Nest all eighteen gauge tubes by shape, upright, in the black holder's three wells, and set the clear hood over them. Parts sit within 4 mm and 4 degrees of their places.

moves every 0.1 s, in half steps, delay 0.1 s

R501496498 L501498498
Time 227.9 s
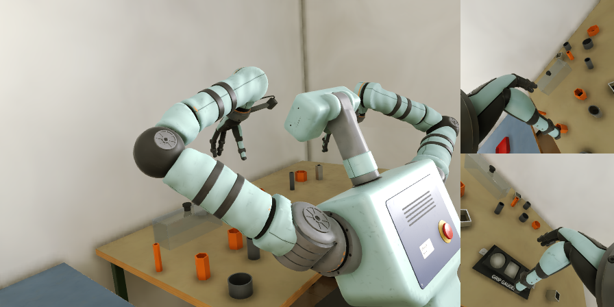C511 R584562541500600500433500574081t513490603i518589604m503590605e666551535 L497545479500600500567500426081t513510603i518411604m503410605e468526407

Rm500499500
Ri498500500m500484499
Ri496500500m500463488
Ri496500500m501452468 L500496496
Ri497500500m502463463
Rm502482471
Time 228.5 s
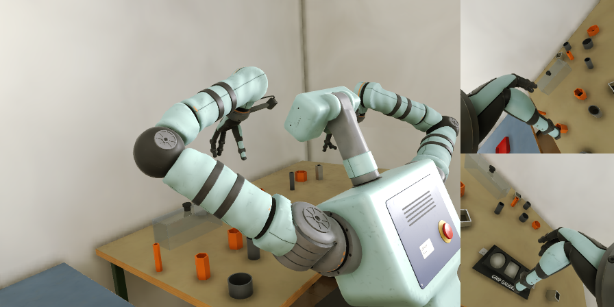C511 R584562541500600500433500574065t513490603i514589604m504546586e666551535 L497545479500600500567500426081t513510603i518411604m503410605e468526407

Rm501495487
Rm500498494
Rm500500496
Lm500501500
Li498500500m500516499
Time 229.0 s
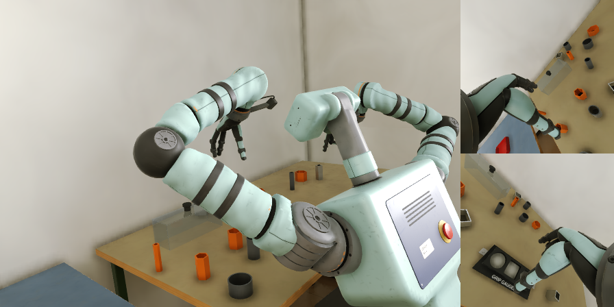C511 R584562541500600500433500574061t513489603i513589604m505536564e666551535 L497545479500600500567500426081t513510603i518411604m503410605e468526407

Li497500500m500537488
Li496500500m501548468
Li497500500m502537463
Li498500500m502518471
Lm501505487
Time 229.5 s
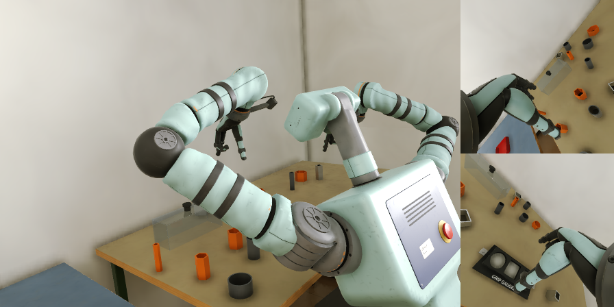C511 R584562541500600500433500574061t513489603i513589604m505537563e666551535 L497545479500600500567500426062t513510603i514411604m505461573e468526407

Lm500502494
Lm500500496
R503490495 L502490496e504492497
R503476493502500501500e500482500 L505476494502500501500e510472487
R503460493e502464496 L506460492e517452479
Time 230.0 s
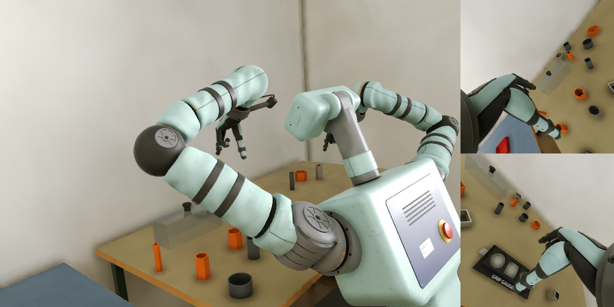C511 R585561541500600500433500574061t513489603i513589604m505537563e667550534 L497544479500600500567500426061t513511603i513411604m505463563e469525407

R503448493502500501500e504448491 L506450492502500501500e519442478
R503444495e502444490 L503444493e519442483
R502450496e504446491 L499450497e515448487
R498460499e508446488 L497460501e511454490
R498462499e509446486 L498464499e509456491
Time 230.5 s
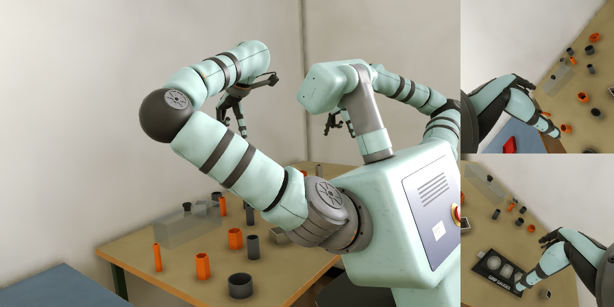C511 R585547540499600501433499574061t513489603i513589604m505537563e668537532 L498530478499600501567501426061t513511603i513411604m505463563e474510401

R499458497e508446488 L501460498e511454492
R499458497e506446487 L501460498e511454492
R501462498e507446486 L499462497e510458494
R500464500e507446486 L498466499e507460494
R497464501500500500500e506444487 L497466501500500500500e509458495
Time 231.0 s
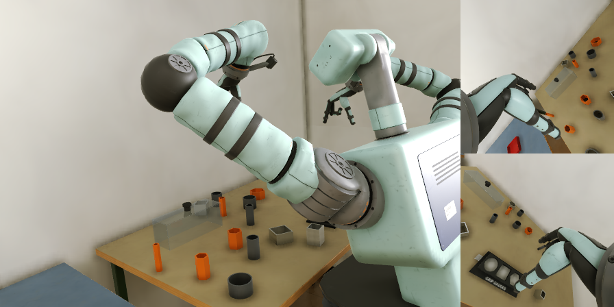C511 R585537540500600501433499574061t513489603i513589604m505537563e670522528 L498520478499600501567501426061t513511603i513411604m505463563e478496398

R497472501e506444487 L497472501e506460496
R497486501500500500500e504460491 L497488501e503474499
Re500482496 L497498501498500499500e501494503
R498498499500500500500 Le498502504
hold
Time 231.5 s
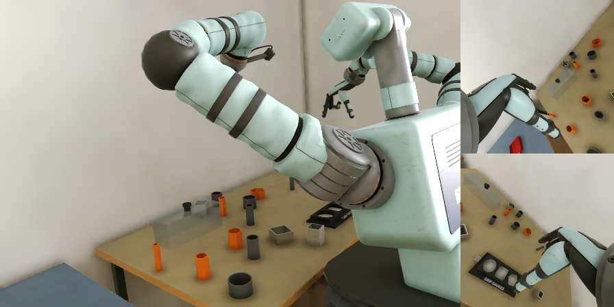C511 R584533541500600500433500574061t513489603i513589604m505537563e672511525 L498516479500600499567500426061t513511603i513411604m505463563e479488397

R501496498
L503494495
B500498501
B499492506
R503496499 B498483512
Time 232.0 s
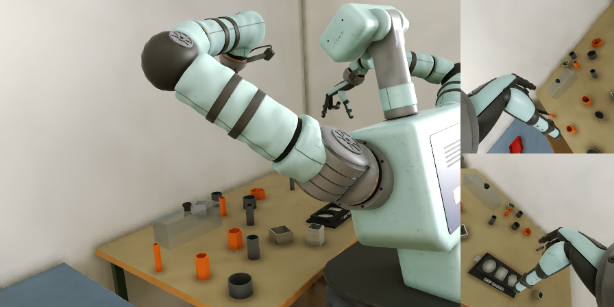C511 R584533541500600500432500574061t513489603i513589604m505537563e672511526 L497516479500600500568500426061t513511603i513411604m505463563e479488397

B497474518
B496466524
B495458529
L506496501 B495451534
B494445538
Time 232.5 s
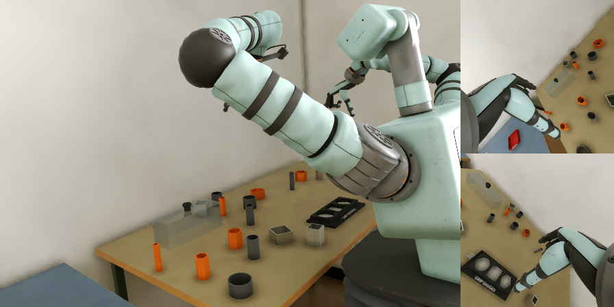C511 R588533551500600500426500567061t513489603i513589604m505537563e676511541 L507516481500600500574500433061t513511603i513411604m505463563e494488398

B494441542
B494437544
B494434546
B494433547
B494433547
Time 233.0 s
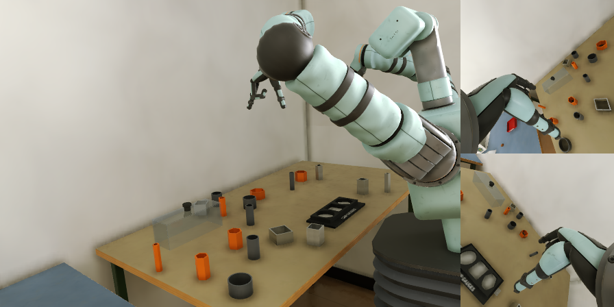C511 R593533569500600500416500554061t513489603i513589604m505537563e681511574 L525516487500600500584500446061t513511603i513411604m505463563e525488402

B493434546
B494437544
B494440541
B494445538
B495451535
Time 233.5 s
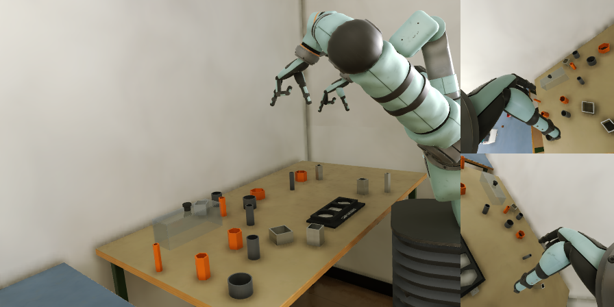C511 R594533590500600500408500539061t513489603i513589604m505537563e680511609 L542516497500600499592500461061t513511603i513411604m505463563e556488413

B496458530
B496465524
B497473519
B498482513
B499491506
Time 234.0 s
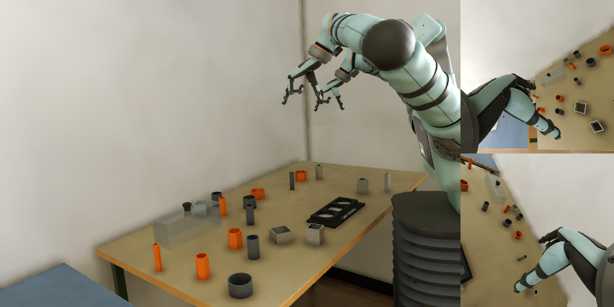C511 R594533601500600500404500530061t513489603i513589604m505537563e676511630 L550516503500600499596500470061t513511603i513411604m505463563e575488422

hold
hold
hold
hold
hold
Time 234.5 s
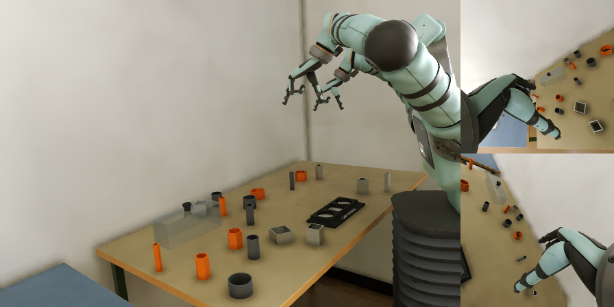C511 R593533601500600500404500529061t513489603i513589604m505537563e676511632 L550516503500600500596500471061t513511603i513411604m505463563e577488423

hold
hold
hold
hold
R502494505499502502500
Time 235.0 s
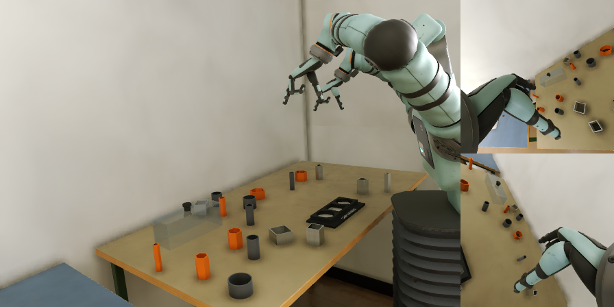C511 R593533601500600500404500529061t513489603i513589604m505537563e676511632 L550516503500600499596500471061t513511603i513411604m505463563e577488423

R499490522498504504500
R497484543497506507500
R495482566494508513500
R495484586491512515500e520544514
R495492604488514516500e515558516
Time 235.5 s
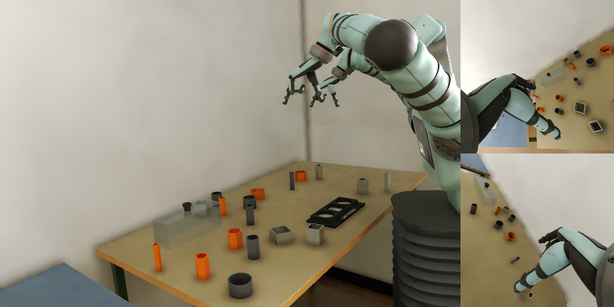C511 R592530613493600496406495535061t513489603i513589604m505537563e680515634 L550516503500600500596500471061t513511603i513411604m505463563e577488423

R491506613486512516500e508566517
R486526619484510515500e496578518
R474550616484506515500e478590518
R457576601483500512500e457598515 Le496504505
R432598574486494507500e433596510
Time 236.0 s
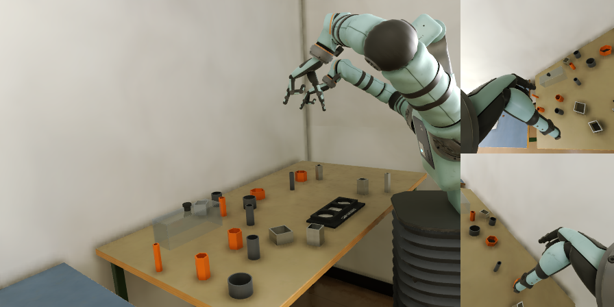C511 R586539645479596481411489544061t513489603i513589604m505537563e680535638 L550516503500600499596500471061t513511603i513411604m505463563e577488423

R407610538490486502500e408588503
R385614501496478500500
R370608465502472496500
R363592433510468494500e371538474
R365574412516464494500e372516466
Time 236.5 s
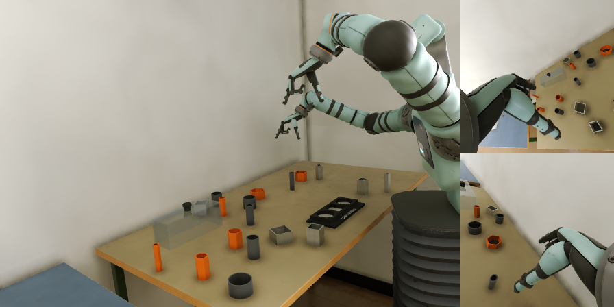C511 R556569647486594470403494525061t513489603i513589604m505537563e653557638 L550516504500600499596500471061t513511603i513411604m505463563e576488423

R376552402522462495500e378502458
R393532403526464497500e392488453
R412518410528468498500e407480454
R430506423527472499500e423478457
R449498440524478500500e440480463
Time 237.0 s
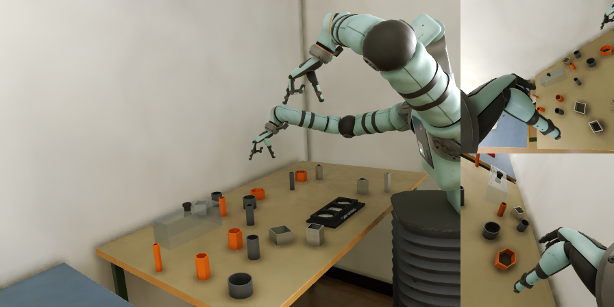C511 R526582623499599489400498491061t513489603i513589604m505537563e622556627 L550516503500600499596500471061t513511603i513411604m505463563e577488423

R466494460518486500500e460484472
R482494476511492501500e476490484
hold
hold
hold
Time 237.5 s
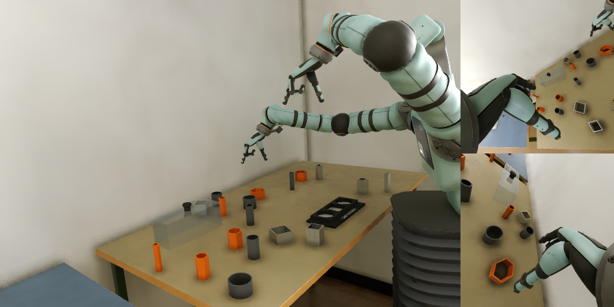C511 R519582616500600500402500481061t513489603i513589604m505537563e614553621 L550516503500600499596500471061t513511603i513411604m505463563e577488423

hold
hold
hold
R504494497
hold
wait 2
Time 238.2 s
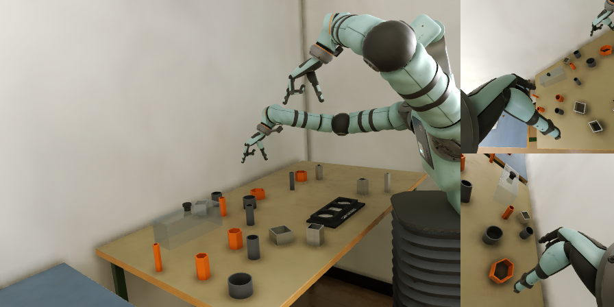C511 R520582616500600500402500481061t513489603i513589604m505537563e614553621 L550516503500600499596500471061t513511603i513411604m505463563e577488423

R504496497 L497498501500506500500t500495501i500505501
L491498505500514500500
R503496499 L486496507500522500500t500495501
L481496507500528500500t500497501i500503501
L479498508502530501500t500489502i500511502m500500499
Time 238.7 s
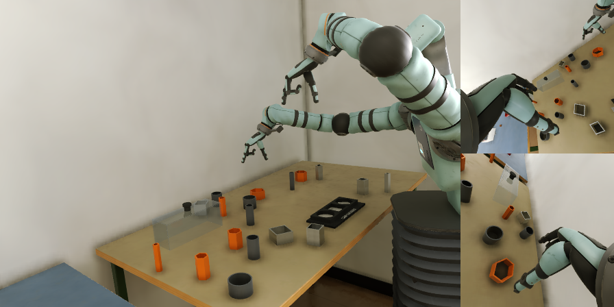C511 R520581616500600500402500481061t513489603i513589604m505537563e614553622 L548516505500600499591499459053t513506604i513416605m505463563e575491423

L478498509502532501500t500498500i500504500m500500499
L481500508502532501500t500493501i500507501
L485504508500530500500t500481500i500518500m500500498
L482516509500530500500t500501500i499500500m500500501
L480530510502532501500t500493500i500508500m500500499
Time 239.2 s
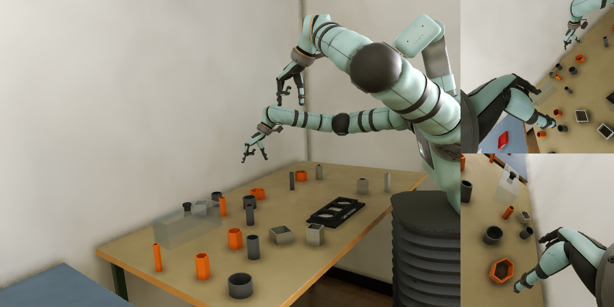C511 R520581616500600500402500481061t513489603i513589604m505537563e614553622 L541517507500600499575500433032t513492606i513432607m505463561e570497423

L480552510502534501500t500511498i500487498m500500501
L481572508500534500500m500500501
L481586507500530500500
L483594508501526498500
L488598506501522498500e483552494
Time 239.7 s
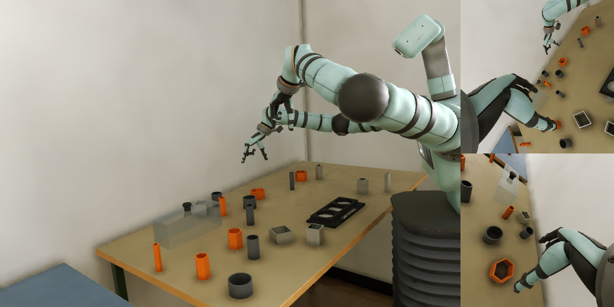C511 R520581616500600500402500481061t513489603i513589604m505537563e614553622 L535536510500600500551500414046t513500604i513421605m505463562e564511421

L491600505502516501500t500501500e486554496
L492598503502514501500e486560498
L494596504500512500500e488554503
L494598504500510500500
L495598502500508500500
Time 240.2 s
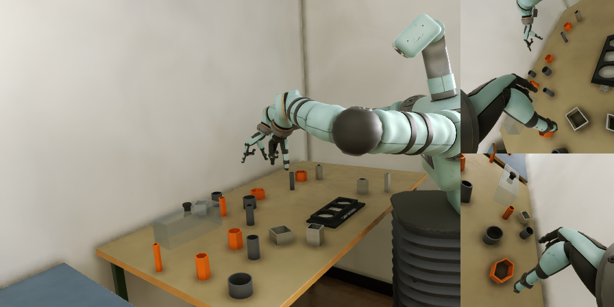C511 R520581616500600500402500481061t513489603i513589604m505537563e614552622 L532565512500600500537500407047t513502604i513420605m505463563e560526420

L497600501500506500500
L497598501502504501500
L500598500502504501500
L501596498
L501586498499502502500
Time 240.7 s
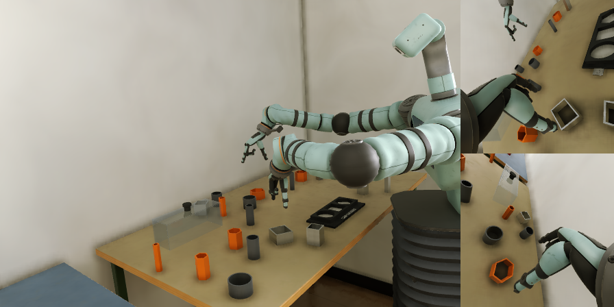C511 R520581616500600500402500481061t513489603i513589604m505537563e614552621 L531594513501600500532500405047t513502604i513420605m505463563e559542420

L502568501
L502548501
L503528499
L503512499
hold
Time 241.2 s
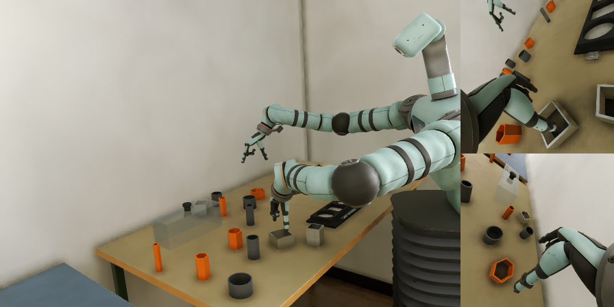C511 R520581616500600500402500481061t513489603i513589604m505537563e614552621 L531609513500600500531500405047t513502604i513420605m505463563e559552421

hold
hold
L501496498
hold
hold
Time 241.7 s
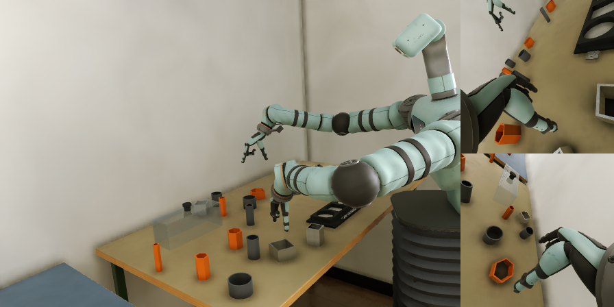C511 R520581616500600500402500481061t513489603i513589604m505537563e614552621 L531609513500600500532500405047t513502604i513420605m505463563e559552421

L503482499
L503470499
L503470495
L502476487
L500482476500496500500
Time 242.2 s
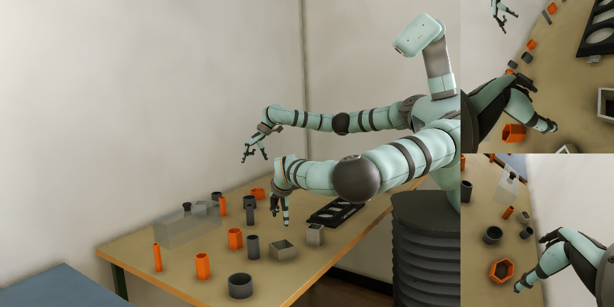C511 R520581616500600500402500481061t513489603i513589604m505537563e614552621 L531604512500600500532500405047t513502604i513420605m505463563e559549421

L498486462500494500500
L496490434500490500500
L492496410500486500500
L494508413500488500500
L496518434500492500500
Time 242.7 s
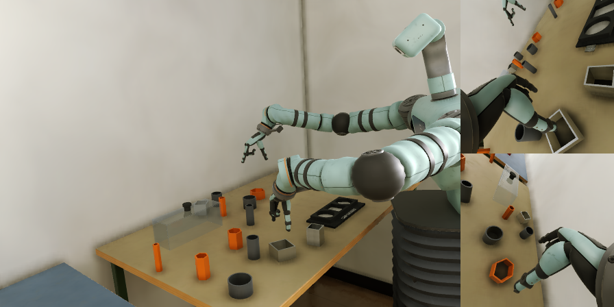C511 R520581616500600500402500481061t513489603i513589604m505537563e614552621 L529602495500600500540500408047t513502604i513420605m505463563e566545409

L498522462
L501520483498498499500
L501516494
L501512498
hold
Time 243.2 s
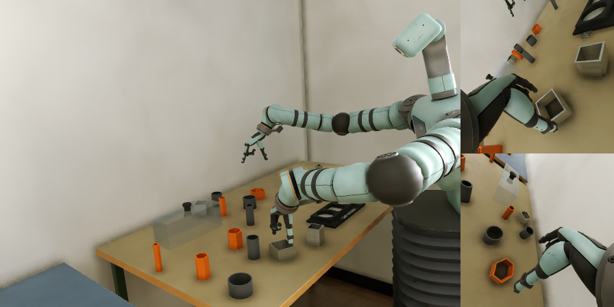C511 R520581616500600500402500481061t513489603i513589604m505537563e614552621 L528608487500600500543500410047t513502604i513420605m505463563e570545403

hold
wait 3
L504494502
hold
hold
hold
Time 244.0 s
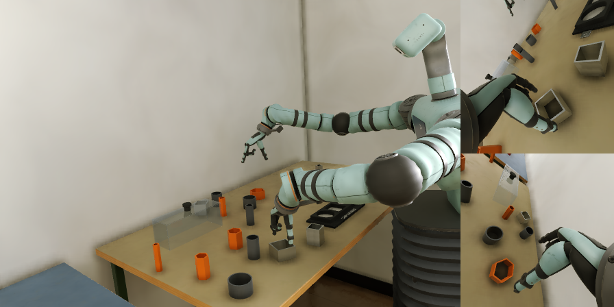C511 R520581616500600500402500481061t513489603i513589604m505537563e614552621 L529608488500600500543500410047t513502604i513420605m505463563e570546403

L501504503502508501500t500497501i500504501
L498510504503514499500t500492501i500509501m500500499
L499514502501510498500t500498500i500504500m500500499
L501516498t500493500i500507500
L503516499t500502499i500496499m500500501
